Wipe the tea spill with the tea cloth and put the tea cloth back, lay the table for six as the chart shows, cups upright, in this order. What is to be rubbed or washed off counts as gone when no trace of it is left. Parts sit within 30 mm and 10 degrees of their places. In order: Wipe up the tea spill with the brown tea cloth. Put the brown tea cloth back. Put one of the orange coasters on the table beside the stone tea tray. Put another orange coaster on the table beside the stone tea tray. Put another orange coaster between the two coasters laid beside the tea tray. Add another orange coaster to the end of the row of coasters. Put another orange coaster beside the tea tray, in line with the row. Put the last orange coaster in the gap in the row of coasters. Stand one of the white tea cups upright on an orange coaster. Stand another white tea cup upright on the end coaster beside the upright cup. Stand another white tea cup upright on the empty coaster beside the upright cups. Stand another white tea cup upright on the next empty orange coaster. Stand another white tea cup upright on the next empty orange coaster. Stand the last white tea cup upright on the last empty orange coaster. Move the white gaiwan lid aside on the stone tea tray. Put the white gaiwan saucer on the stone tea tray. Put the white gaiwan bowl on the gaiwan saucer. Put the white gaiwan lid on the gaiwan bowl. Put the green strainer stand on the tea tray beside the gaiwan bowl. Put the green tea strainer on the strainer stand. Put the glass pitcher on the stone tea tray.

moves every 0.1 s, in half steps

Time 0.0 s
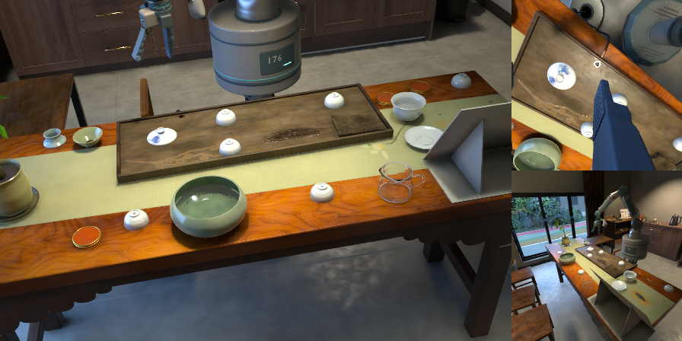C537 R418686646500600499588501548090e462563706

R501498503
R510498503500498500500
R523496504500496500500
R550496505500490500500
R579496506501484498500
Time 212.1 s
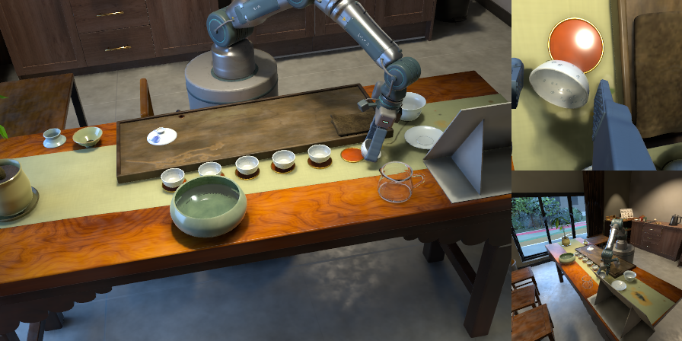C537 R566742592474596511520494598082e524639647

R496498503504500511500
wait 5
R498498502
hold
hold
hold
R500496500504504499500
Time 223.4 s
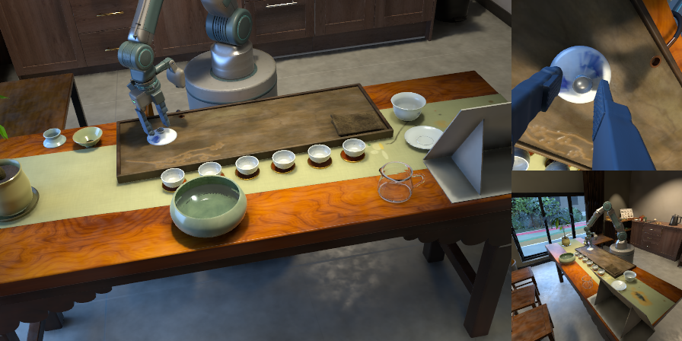C537 R411732619514598511576482562044e438602668

R497516500
R499504502
hold
hold
R500498503500500500470
hold
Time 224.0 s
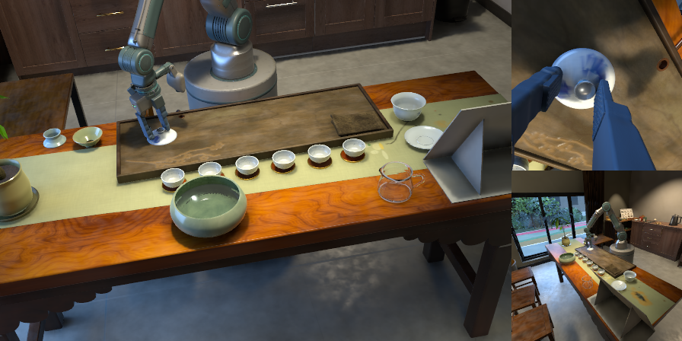C537 R411734619514598511576482562044e437603667

hold
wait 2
R502498501
R502496501
R502490501
R500480503
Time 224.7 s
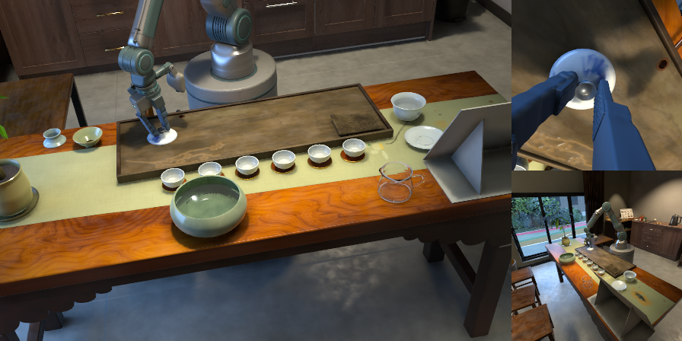C537 R411734619514598511576482562026e437603667

R500466503
R500462503
R500466500
R500480503
hold
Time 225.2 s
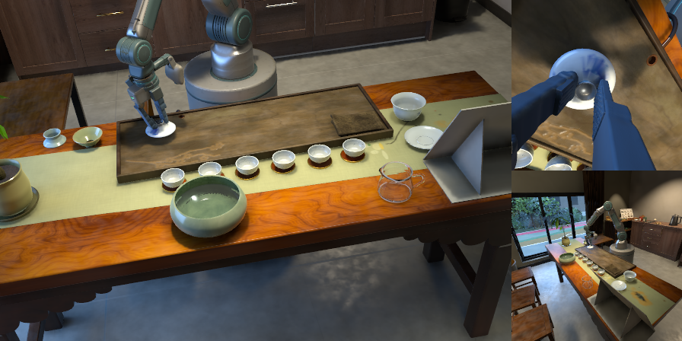C537 R411727619514598511576482562026e439600671

R500496503
hold
hold
R504486501500498500500
R512476502500496500500
R534468500499488502500
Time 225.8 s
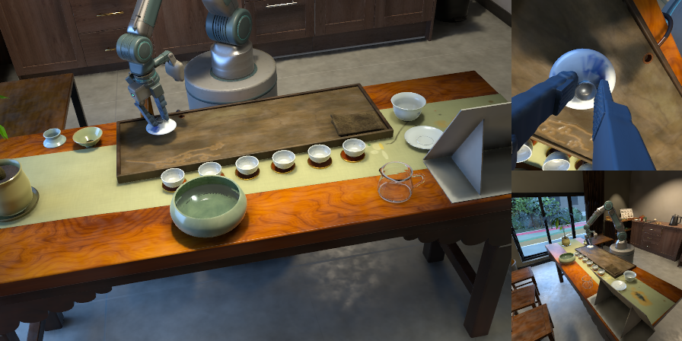C537 R412724619514598511575482563026e440600672

R558468496500480500500
R589476493500470500500
R610486492501464499500
R621494491499460499500
R620498492499460498500
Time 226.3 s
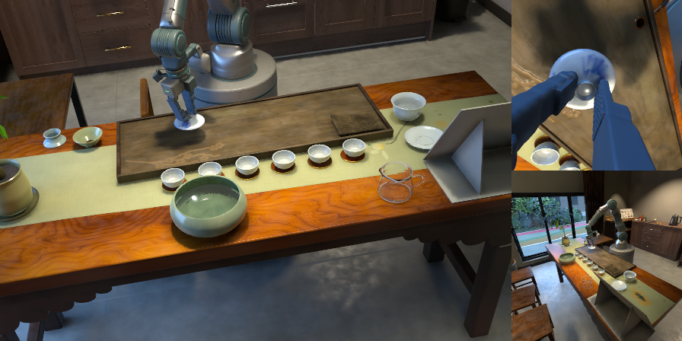C537 R437721616509599515554483582026e452596675

R610510494499462498500
R596524493501468497500
R570542496500478496500
R541554499500486496500
R518552501499494498500
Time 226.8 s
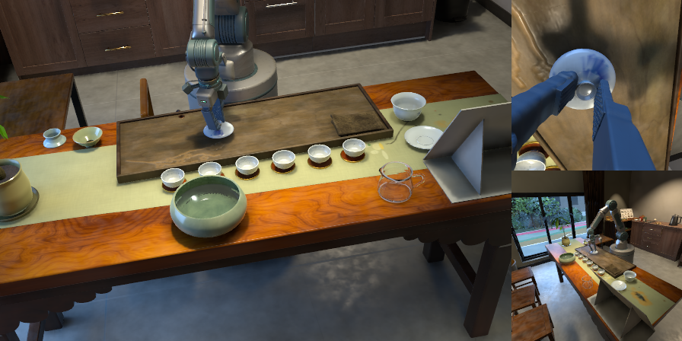C537 R455730615507598517535482592026e459598670

R505540502
R501522502
R501510502
hold
R501500504500500500518
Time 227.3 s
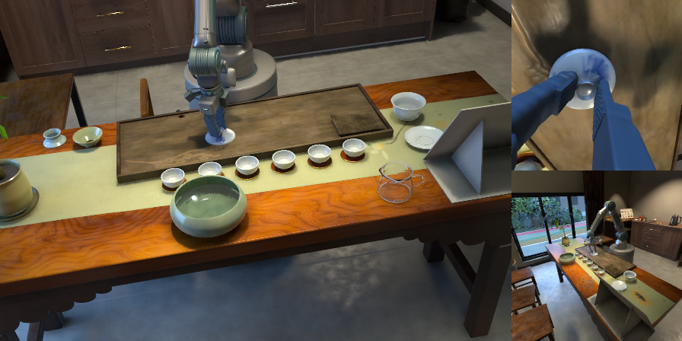C537 R455735614507598517535482592026e458600665

hold
hold
R501498502
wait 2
R501494502
R501488504
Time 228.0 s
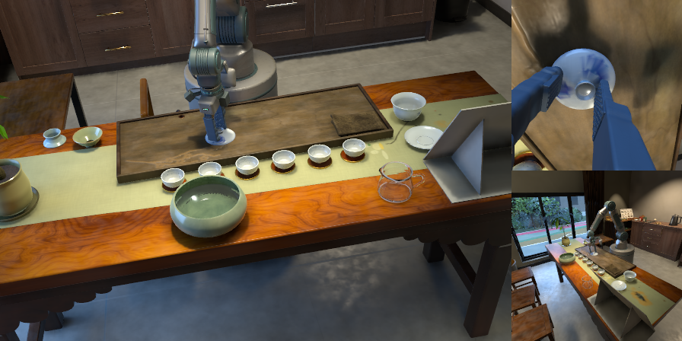C537 R455735615507598517535482592044e458600665

R501476504
R501462504
R504446500
R512440498500502500494
R536446493503506497500
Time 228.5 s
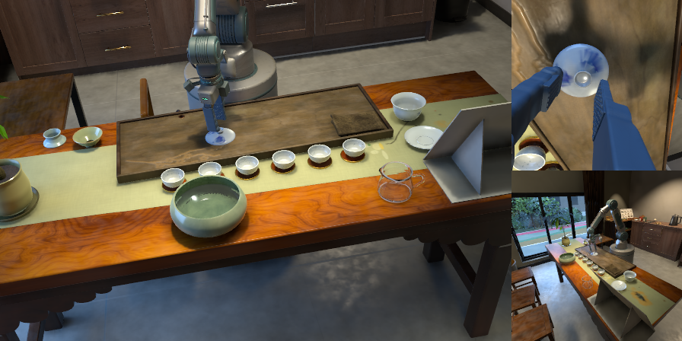C537 R456725615507598516535482592044e460597672

R563460491506512493500
R596476488509516490500
R617488485511520489500
R629496485512522488500
R631498484512522487500
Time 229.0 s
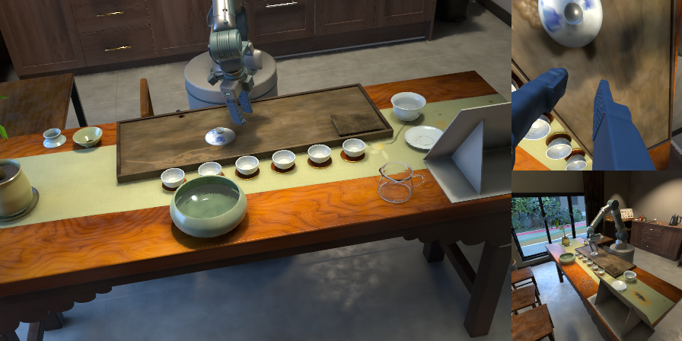C537 R480719611516596522546473584038e466598670

R628498484511522487500
R628498483511524487500
R628498483510524486500
R629498484509522486500
R629498483509522485500
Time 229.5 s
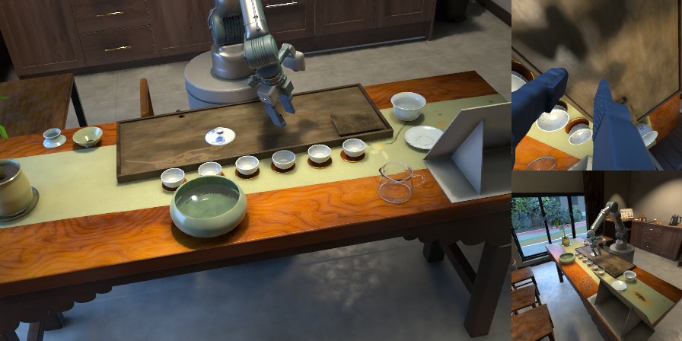C537 R512719606530592527558460571038e475602661

R629498482511524485500
R628498483511524485500
R627498483511522486500
R628498482509522487500
R628498480509524487500
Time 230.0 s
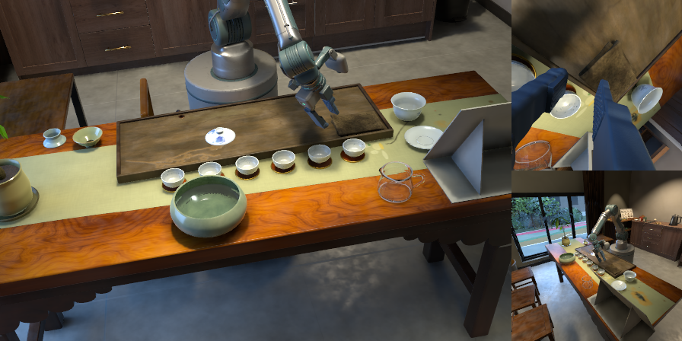C537 R544719601544585529565448555038e487609654

R630498481510524485500
R631496479511524485500
R630498478510524485500
R627498480511524486500
R621502481510524487500
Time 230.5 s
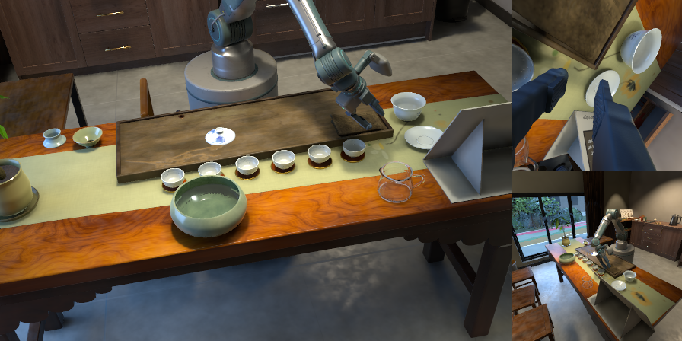C537 R576718596558577527568436536038e499618648

R613510481508522488500
R588526486505518489500
R560540491504512491500
R528542494502508494500
R510536497
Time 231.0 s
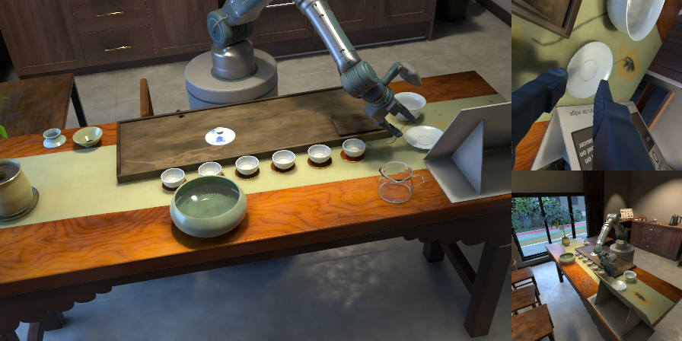C537 R596725593566571524567430524038e509628644

R498520499
hold
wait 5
R497496501
hold
hold
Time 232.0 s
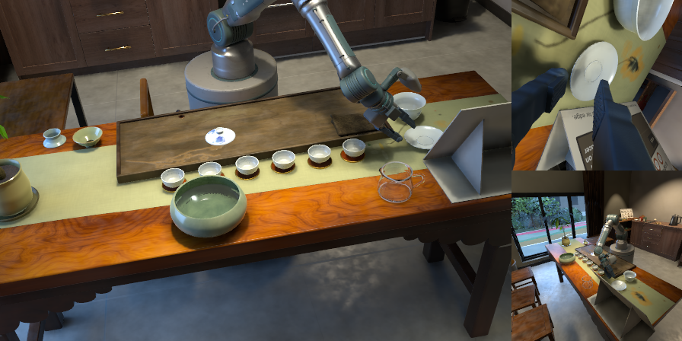C537 R596728593567571523567430523038e509629643

hold
R506508502
R513520505
R525536507
R528542510
R526534509
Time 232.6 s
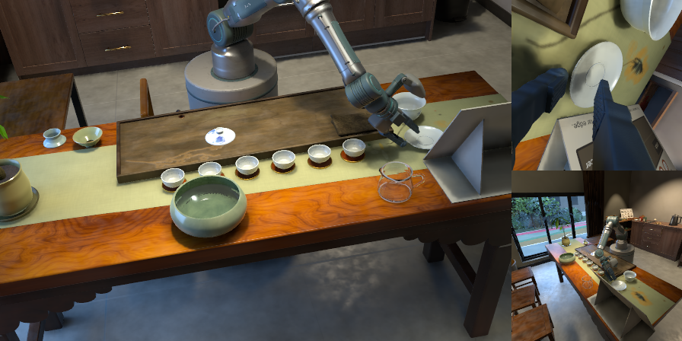C537 R600735594566571523567430523038e513634642

R519516507
R511502504
R505500504
hold
hold
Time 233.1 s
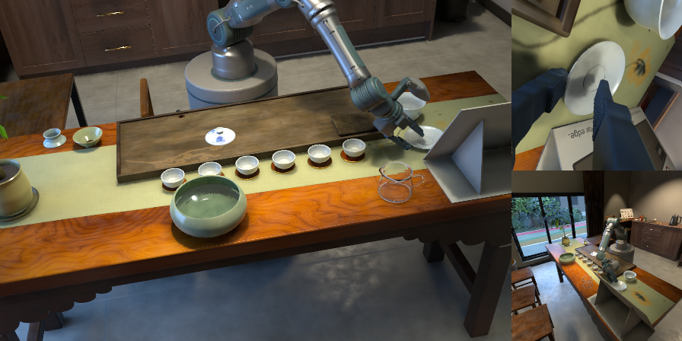C537 R604737595567571523567430523038e515636641

R497498501500500500462
hold
hold
hold
hold
hold
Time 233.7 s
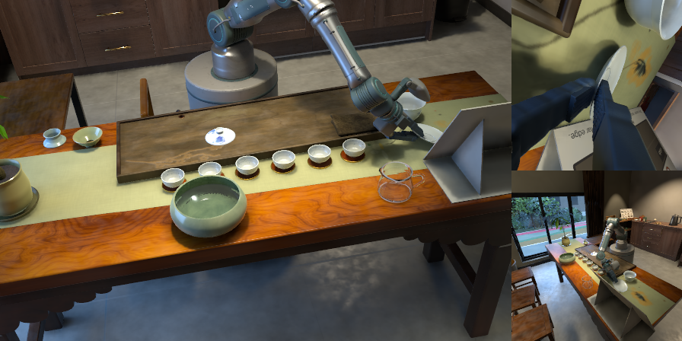C537 R604737595566571523567430523004e515636641

R499494502
R499490502
R497484501
R497472501
R497462501
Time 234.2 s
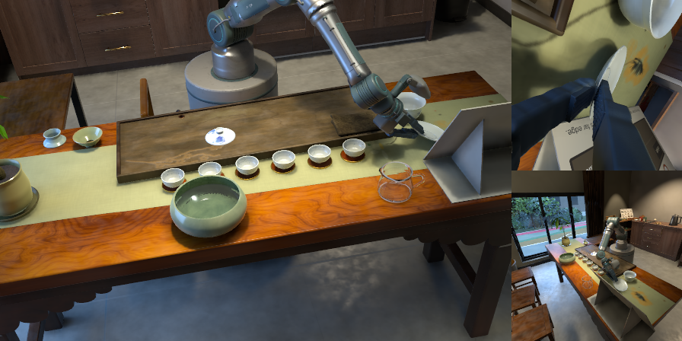C537 R604734595566571523567430523004e515634642

R498462499
R498472499
R497486501
R499492502
hold
hold
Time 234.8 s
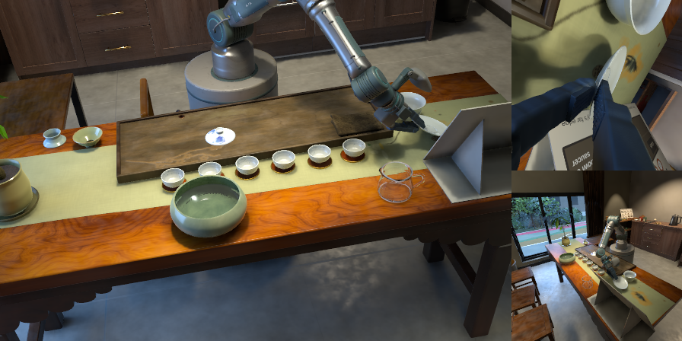C537 R604730595566571523567430523004e514632644

hold
R497482501
R496462501
R491438495501496498500
R481426487501490498500
R460434469503480499500
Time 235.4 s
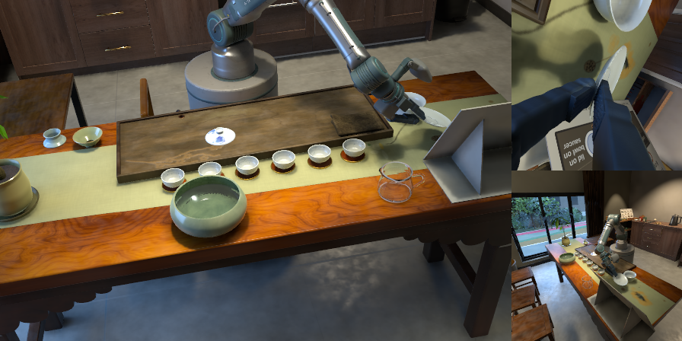C537 R602720594566571525566429525004e511628645

R436450454503468499500
R414476437505458498500
R402490433504452497500
R394500448502454501500
R389500472499458504500
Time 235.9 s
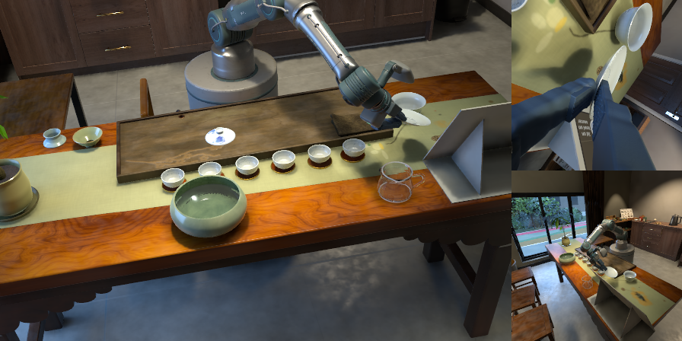C537 R582714580554570547554429545004e505642631

R381498501495464509500
R373498519490468510500
R367498532488468511500
R366500536489468512500
R366500538491466512500
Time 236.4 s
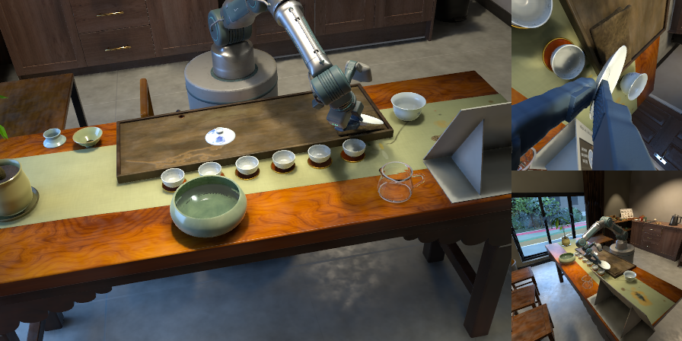C537 R551714583534578553544437564004e495633632

R366498537493466512500
R368498536494466510500
R370498536496466509500
R369498535497464508500
R368498536501464508500
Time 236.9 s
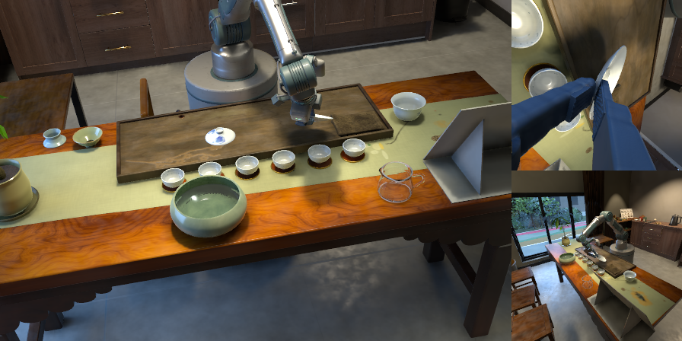C537 R518714592513582555528443578004e485622639

R367498536502464508500
R367498538504464507500
R369496537505464505500
R372498537509464505500
R370496537510466505500
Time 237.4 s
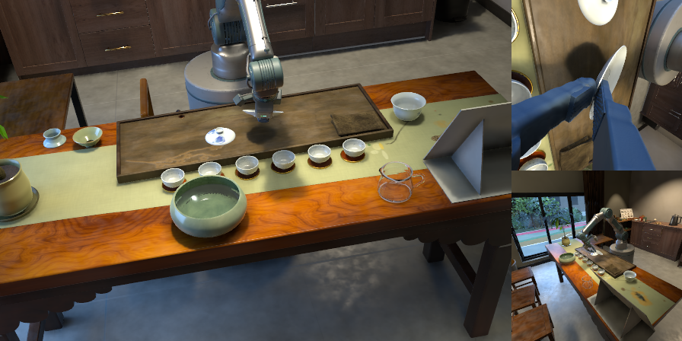C537 R485714600493581559507442581004e476615643

R370496537512466504500
R368496537514466503500
R367496536516466502500
R368496537518468501500
R370496538520470501500
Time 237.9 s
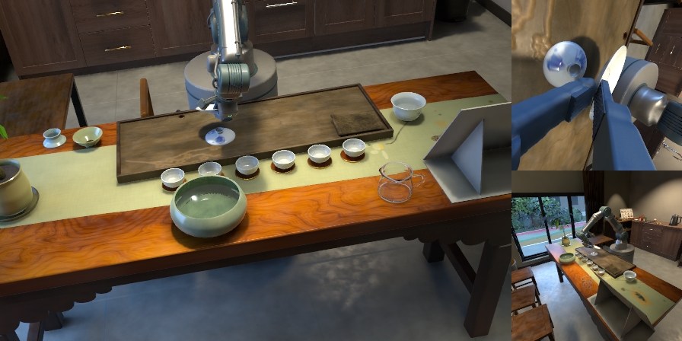C537 R456714608477574563488434574004e466612645

R372498538521472498500
R378502534522472497500
R395518532519476497500
R419540525516482498500
R451566518509488500500
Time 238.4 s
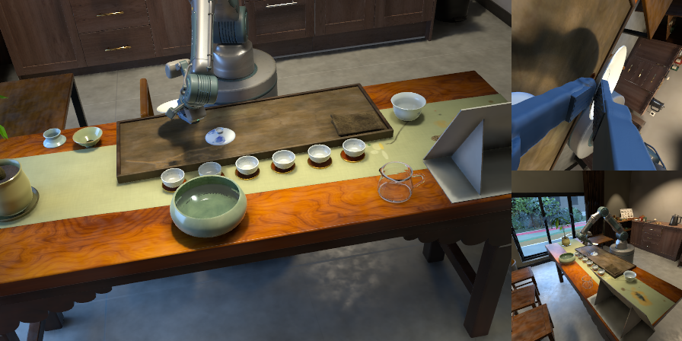C537 R425717616464563568471423556004e457615643

R477580510504494500500
R494570506
R501550503
R501526503
R501512503
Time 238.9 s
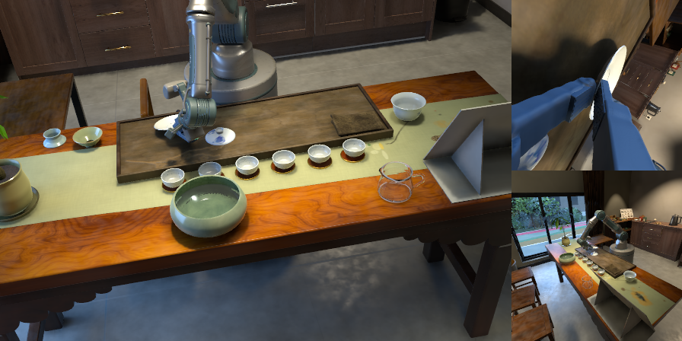C537 R422732617462562569470421554004e455622635

hold
R501498503500500500514
hold
hold
hold
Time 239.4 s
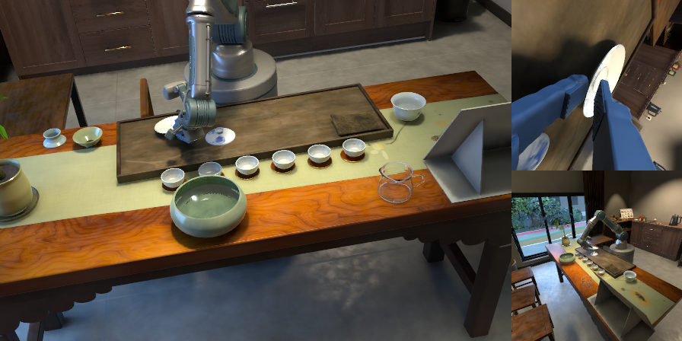C537 R422733617462562569470422554019e454622635

R501498503
hold
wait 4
R503498504
hold
hold
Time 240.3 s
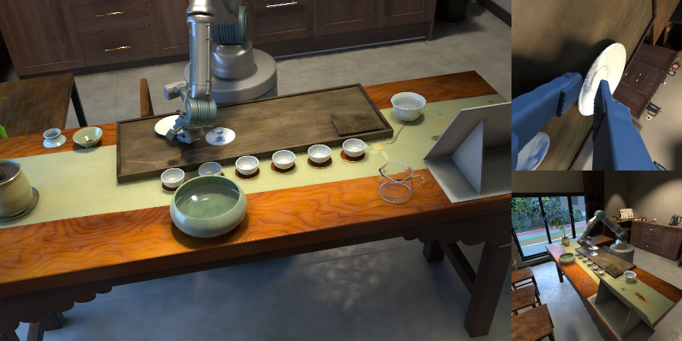C537 R422733618462562569470422554020e455623635

hold
R503496499
R505494496
R509490489
R512482484
R514466480
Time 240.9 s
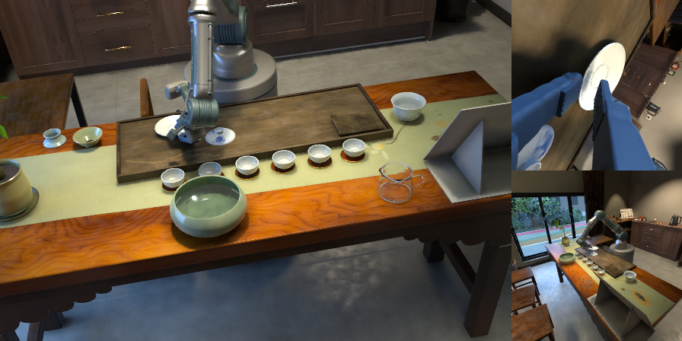C537 R424731615462562569470421554020e456623635

R517450482500498500506
R530442487500494500500
R547444494501486498500
R575458507501474494500
R597474518501464491500
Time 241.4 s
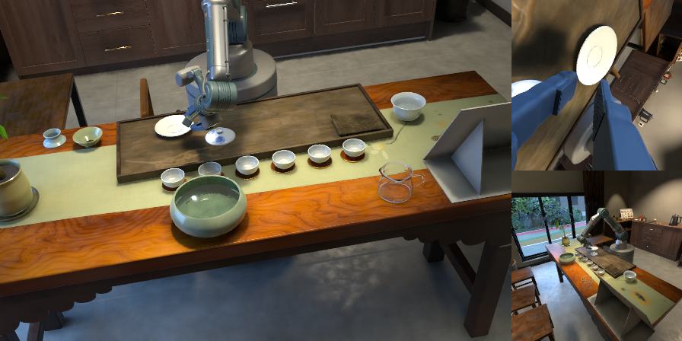C537 R436719613455563564461422549026e463616641

R615488524500460490500
R618496523500458490500
R618498523501458490500
R619500524501458489500
R624500525501456489500
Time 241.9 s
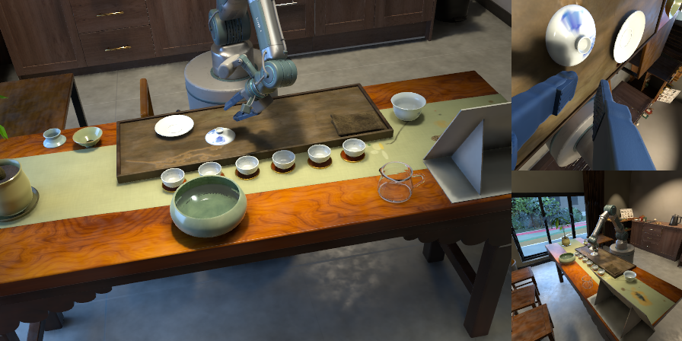C537 R465718618440567544440426530026e481609652

R626500524501456487500
R626500522502456487500
R622500522501458488500
R623500522502458487500
R622500523501458487500
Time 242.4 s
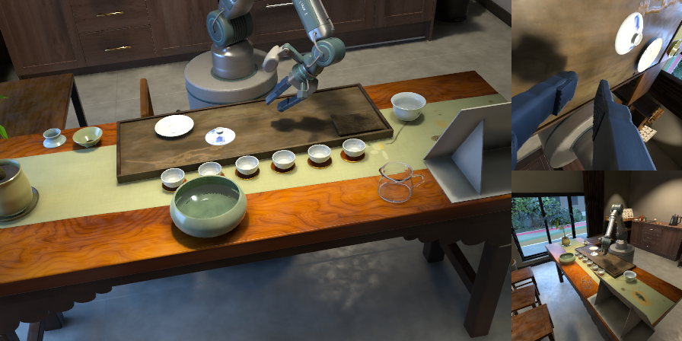C537 R497719624434572520427432502026e497607664

R622500522502458487500
R623502521501458488500
R627502520502456488500
R629502522501454488500
R628500522501456488500
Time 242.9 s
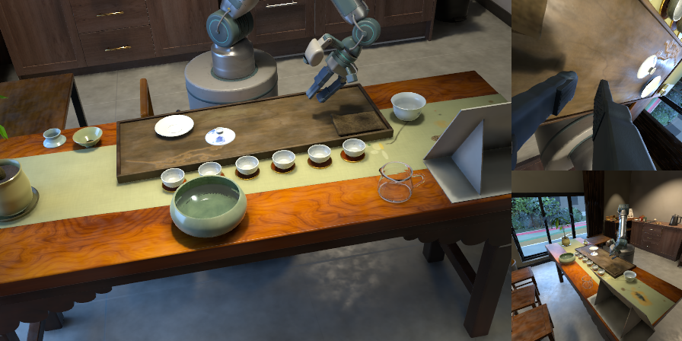C537 R528719629437578495426438473026e510608674

R624500522501456486500
R623502520502458486500
R625500520501456487500
R630500520502456487500
R630500522501454487500
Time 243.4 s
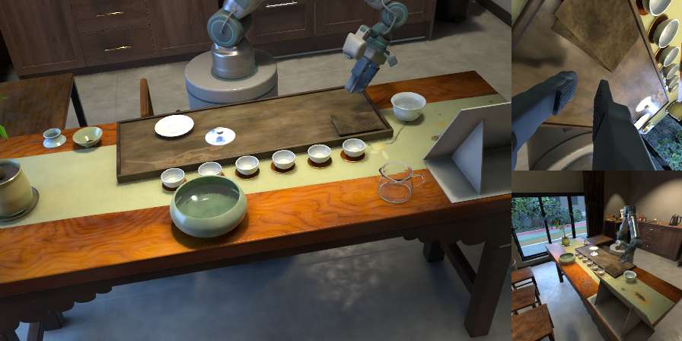C537 R560719635451583475436446445026e521611683

R629502521502456487500
R627502521500456487500
R626500521501456487500
R625500522502456487500
R621498520500458487500
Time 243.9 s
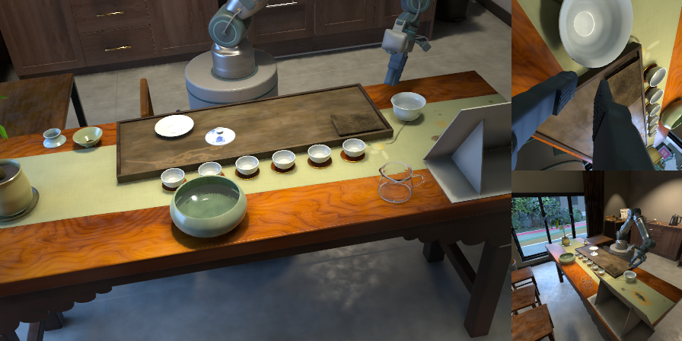C537 R592720640471587461457451424026e531617689

R610500519500462488500
R581498514500472491500
R550498507501482493500
R522498501
hold
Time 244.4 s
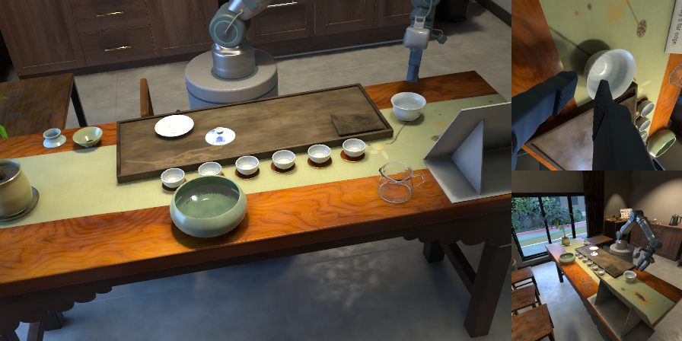C537 R607720643482588457468453417026e536621692

hold
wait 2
R497498499500498500500
R497504499
R496512495
R496530489
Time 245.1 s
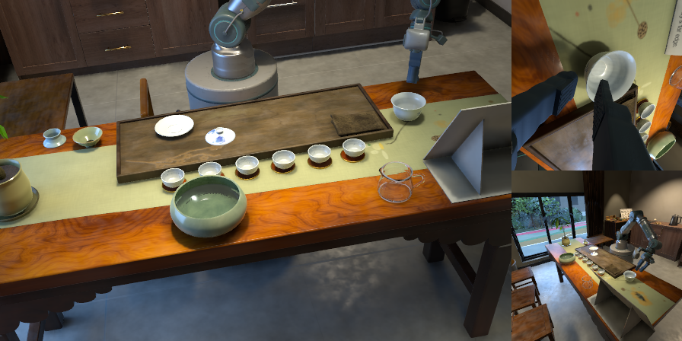C537 R607721642483589457469453417026e536622692

R494546483
R493554481
R493550486
R494536489
R497522497
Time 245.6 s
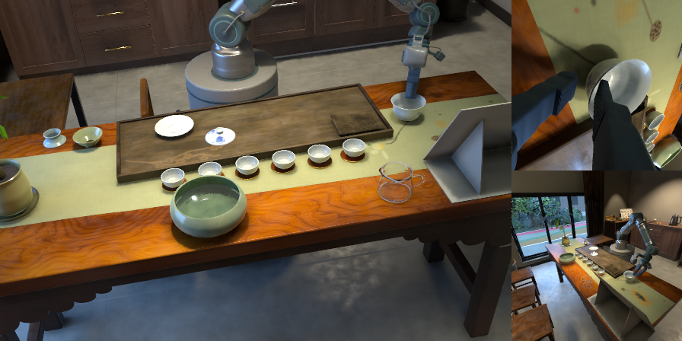C537 R606733639483588457469453417026e540627689

hold
R499500503
hold
R496498501500500500474
hold
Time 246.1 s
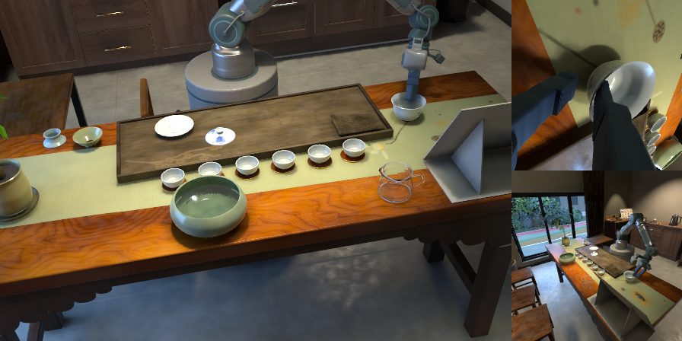C537 R607735639483588457469453417026e540627689

hold
hold
hold
hold
R498494501
R498490501
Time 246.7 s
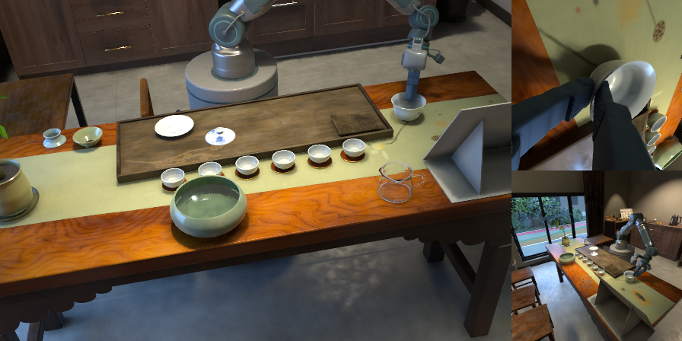C537 R606734639483588457469453417005e540627689

R498478501
R497464499
R498460501
R498466501
R498478501
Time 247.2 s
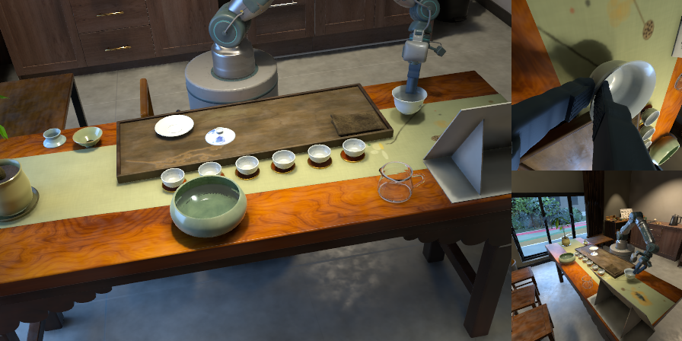C537 R606728639483589457469454417005e538624689

hold
hold
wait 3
R496496500
hold
R496496500
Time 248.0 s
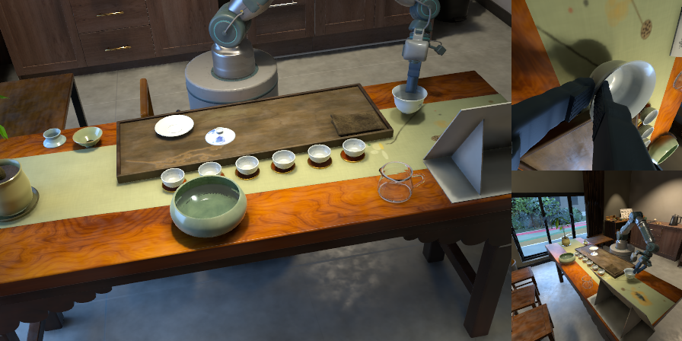C537 R606727638483589457469453417005e538624689

hold
hold
R498480501
R496462500
R483442500499504498500
R465438498500510500500
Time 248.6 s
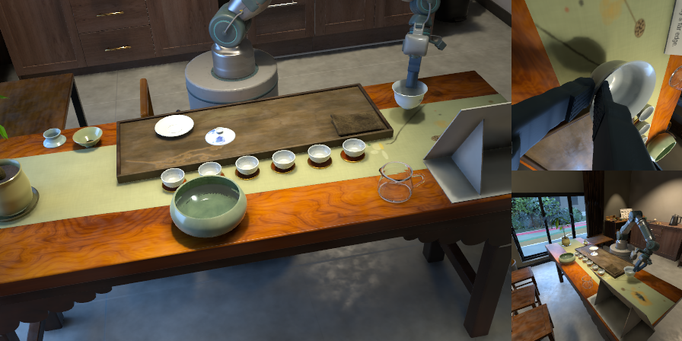C537 R606723638483589457469454417005e535621690

R433446493500516500500
R404464491499524503500
R380480489498530501500
R369490488500532500500
R362496488501534502500
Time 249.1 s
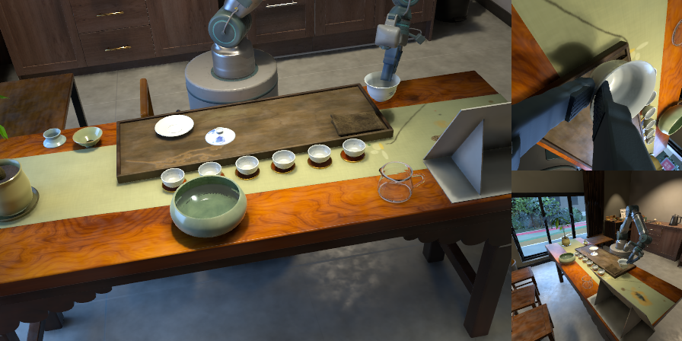C537 R582714636475589461452454426005e521609690

R362496488501534502500
R366496488500534503500
R367496489500532503500
R367496488500532503500
R366496488499534501500
